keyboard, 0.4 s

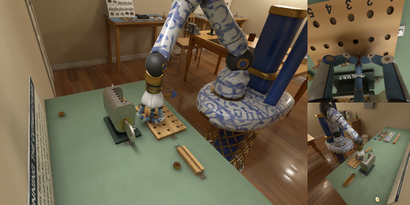R 24 486 559, 0 100 0, -16 0 -99, 9, tips 0 -12 133, 10 6 134, -11 6 133. Base. Camera 514, 4 58 82, 100 -7 0

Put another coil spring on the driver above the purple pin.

> x9 thumb 0 4 -5 index -8 -4 -8 middle 7 -4 -8
